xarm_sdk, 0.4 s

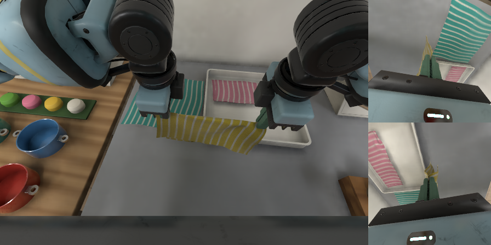R 409 -173 178, 12 -2 -99, -99 11 -12, 2. L 434 44 183, 15 -1 -99, 98 -11 15, 2. Base. Head 0 55. Camera 191 0 487, 57 0 -82, 0 -100 0
right.set_servo_cartesian([408.7, -172.6, 178.5, -172.9, -0.4, -96.2])
right.set_gripper_position(19)
left.set_servo_cartesian([433.7, 44.3, 183.0, 171.4, -0.2, 83.7])
left.set_gripper_position(19)
base.move(0.0, 0.0, 0.0)
head.move(0.0, 55.0)

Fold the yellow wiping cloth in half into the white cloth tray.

right.set_servo_cartesian([439.8, -227.0, 178.6, -169.9, -0.5, -96.7])
right.set_gripper_position(24)
left.set_servo_cartesian([466.1, -10.2, 183.1, 167.9, -0.2, 83.2])
left.set_gripper_position(24)
base.move(-0.1, -0.2, 0.0)
